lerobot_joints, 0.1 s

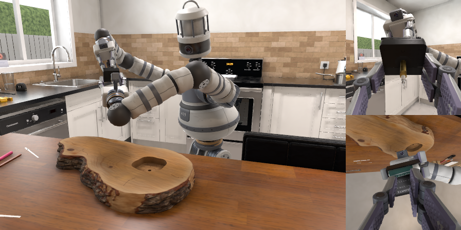R joints 126 21 99 73 -50 -60 -11, 457 82 267, 13 83 -54, -93 29 21, 19. L joints 131 31 27 68 62 -99 64, 459 123 231, -17 -93 32, -98 18 -1, 55. Torso joints 427. Camera 701 1054 344, -45 -86 -25, -88 47 0
{"right_j1.pos": 125.7, "right_j2.pos": 21.2, "right_j3.pos": 99.5, "right_j4.pos": 72.8, "right_j5.pos": -49.6, "right_j6.pos": -60.3, "right_j7.pos": -10.7, "right_grip.pos": 16, "left_j1.pos": 130.9, "left_j2.pos": 31.5, "left_j3.pos": 26.8, "left_j4.pos": 67.5, "left_j5.pos": 62.4, "left_j6.pos": -98.8, "left_j7.pos": 63.6, "left_grip.pos": 46, "t1.pos": 427.0}

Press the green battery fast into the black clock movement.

{"right_j1.pos": 123.3, "right_j2.pos": 23.8, "right_j3.pos": 100.6, "right_j4.pos": 76.1, "right_j5.pos": -48.7, "right_j6.pos": -56.0, "right_j7.pos": -4.6, "right_grip.pos": 16, "left_j1.pos": 131.4, "left_j2.pos": 31.6, "left_j3.pos": 26.7, "left_j4.pos": 67.8, "left_j5.pos": 62.3, "left_j6.pos": -98.7, "left_j7.pos": 63.6, "left_grip.pos": 38, "t1.pos": 426.2}
